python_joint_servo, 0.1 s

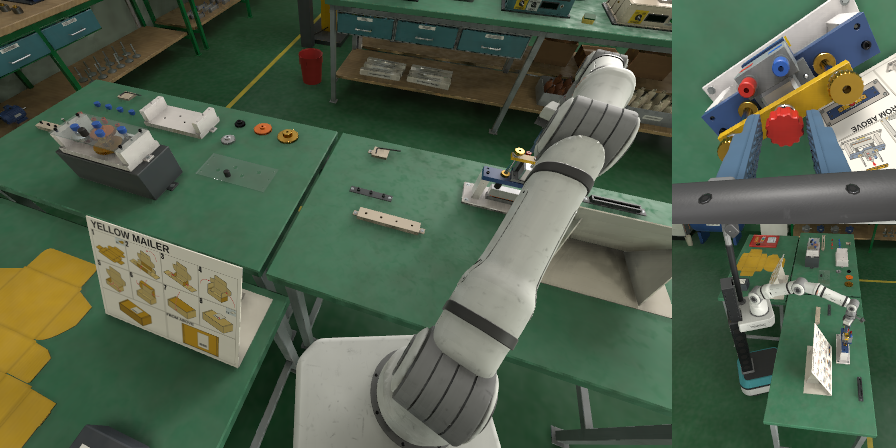R joints 39 58 45 0 77 -169, 629 -453 224, 0 0 -100, -76 -65 0, 35. Torso joints 591. Base. Head -2 53. Camera -2 147 764, 60 -2 -80, -4 -100 0
arm.servo_j([0.672, 1.005, 0.793, -0.001, 1.342, -2.956])
arm.gripper.move(0.035)
torso.move(0.591)
base.move(0.000, 0.000, 0.000)
head.move(-0.036, 0.932)

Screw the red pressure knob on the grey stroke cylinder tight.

arm.servo_j([0.673, 1.003, 0.799, -0.001, 1.339, -2.957])
arm.gripper.move(0.000)
head.move(-0.034, 0.932)
